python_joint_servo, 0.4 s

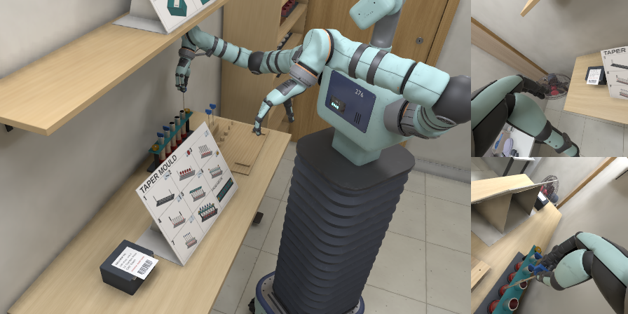R joints 5 63 29 82 122 -112 -12, 369 -566 301, 1 1 -100, 82 57 2, 2, tips 13 30 104, 20 44 105, 6 45 105. L joints 123 64 -86 109 122 -95 100, 440 113 551, 0 0 -100, -100 0 0, 81, tips 13 10 103, 18 -89 104, 3 -90 105. Torso joints 431. Base. Camera 949 743 1067, -43 -67 -61, -86 51 5
right.servo_j([0.083, 1.092, 0.513, 1.427, 2.125, -1.953, -0.214])
right.gripper.move(0.002)
right.move_thumb(0.013, 0.030, 0.104)
right.move_index(0.020, 0.044, 0.105)
right.move_middle(0.006, 0.045, 0.105)
left.servo_j([2.141, 1.115, -1.494, 1.895, 2.124, -1.665, 1.754])
left.gripper.move(0.081)
left.move_thumb(0.013, 0.010, 0.103)
left.move_index(0.018, -0.089, 0.104)
left.move_middle(0.003, -0.090, 0.105)
torso.move(0.431)
base.move(0.000, 0.000, 0.000)

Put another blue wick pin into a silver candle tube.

right.servo_j([0.314, 1.094, 0.374, 1.207, 2.067, -1.948, -0.316])
right.gripper.move(0.000)
right.move_thumb(0.014, 0.040, 0.100)
right.move_index(0.018, 0.038, 0.103)
right.move_middle(0.005, 0.040, 0.103)
left.servo_j([2.144, 1.118, -1.494, 1.899, 2.126, -1.666, 1.756])
